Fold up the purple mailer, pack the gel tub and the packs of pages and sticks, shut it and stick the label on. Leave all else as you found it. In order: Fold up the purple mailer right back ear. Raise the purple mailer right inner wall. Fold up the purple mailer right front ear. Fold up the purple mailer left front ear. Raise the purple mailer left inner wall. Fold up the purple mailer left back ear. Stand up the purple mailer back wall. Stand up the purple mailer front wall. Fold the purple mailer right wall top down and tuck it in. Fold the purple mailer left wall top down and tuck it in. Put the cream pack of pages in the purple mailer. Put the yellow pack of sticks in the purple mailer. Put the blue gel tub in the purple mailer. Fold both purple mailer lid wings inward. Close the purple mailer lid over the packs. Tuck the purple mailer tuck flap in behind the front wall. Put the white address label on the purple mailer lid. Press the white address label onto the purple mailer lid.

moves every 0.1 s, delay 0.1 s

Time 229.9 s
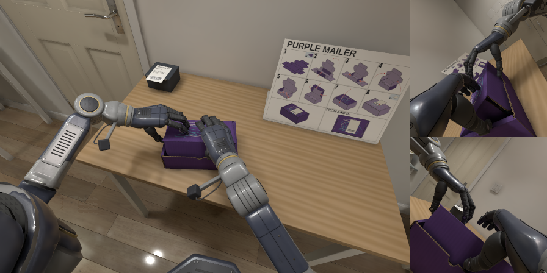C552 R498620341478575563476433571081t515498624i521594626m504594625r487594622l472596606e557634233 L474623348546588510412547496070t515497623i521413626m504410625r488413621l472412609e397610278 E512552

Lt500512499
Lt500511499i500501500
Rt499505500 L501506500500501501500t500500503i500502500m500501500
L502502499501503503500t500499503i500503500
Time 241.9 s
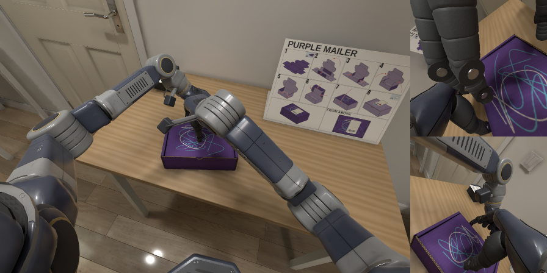C552 R490612348495598517470482594084t515497625i521597626m504596626r487597622l472596606e558611285 L495635374500600500400500497080t515501624i521406626m504406625r488405621l473408608e420587317 E512552

hold
R501510493
R500520486
R500526483e507516482
R500527485
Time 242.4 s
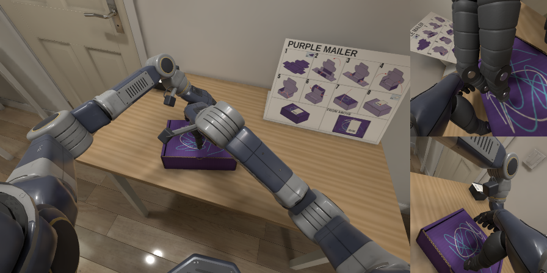C552 R490620344495598517470482594084t515497625i521597626m504596626r487597622l472596606e560616279 L495634374500600500400500497080t515501624i521406626m504406625r488405621l473408608e420587317 E512552

R500527489
R500524494
R501516500
R501508505
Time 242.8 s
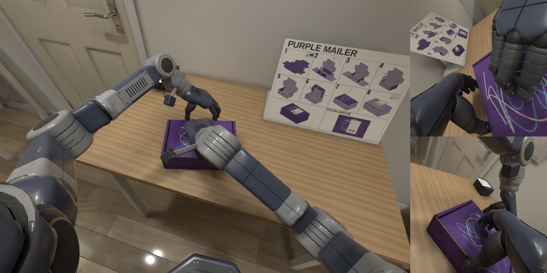C552 R490630341495598517470482594084t515497625i521597626m504596626r487597622l472596606e561621273 L495634374500600500400500497080t515501624i521406626m504406625r488405621l473408608e420587318 E512552

R501503507
R501500506
R501499504
Rt499504500
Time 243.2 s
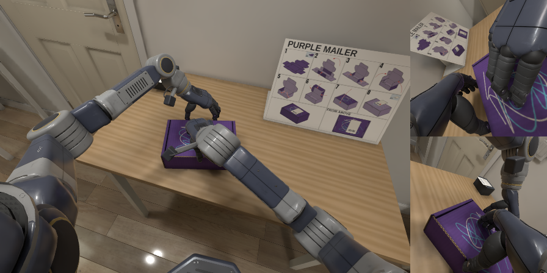C552 R490630344495598517470483594088t516494624i521597626m504596626r487597622l472596606e561620274 L495634374500600500400500497080t515501624i521406626m504406625r488405621l473408608e420587318 E512552

Rt499506500
hold
Rt498507501 Lt501500501
Rt498507501
Li501500500
